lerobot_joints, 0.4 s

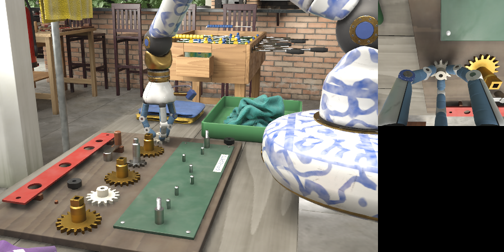R joints 16 54 -13 88 16 40 -97, 534 -221 42, -1 0 -100, 49 87 0, 24, tips 0 -20 147, 18 10 147, -18 11 147. Torso joints 569. Base. Camera 170 784 397, 26 -92 -30, -96 -27 0
{"j1.pos": 16.3, "j2.pos": 54.1, "j3.pos": -12.6, "j4.pos": 87.6, "j5.pos": 15.7, "j6.pos": 40.4, "j7.pos": -96.9, "grip.pos": 17, "thumb_x.pos": 0.0, "thumb_y.pos": -19.5, "thumb_z.pos": 146.7, "index_x.pos": 17.6, "index_y.pos": 9.9, "index_z.pos": 147.0, "middle_x.pos": -17.6, "middle_y.pos": 10.5, "middle_z.pos": 147.0, "t1.pos": 569.4, "forward.pos": 0.0, "left.pos": 0.0, "turn_left.pos": 0.0}

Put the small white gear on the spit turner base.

{"j1.pos": 16.3, "j2.pos": 54.1, "j3.pos": -12.6, "j4.pos": 87.6, "j5.pos": 15.7, "j6.pos": 40.4, "j7.pos": -96.9, "grip.pos": 2, "thumb_x.pos": 0.0, "thumb_y.pos": -11.1, "thumb_z.pos": 144.8, "index_x.pos": 7.7, "index_y.pos": 4.5, "index_z.pos": 143.6, "middle_x.pos": -7.9, "middle_y.pos": 4.6, "middle_z.pos": 143.7, "t1.pos": 569.4, "forward.pos": 0.0, "left.pos": 0.0, "turn_left.pos": 0.0}
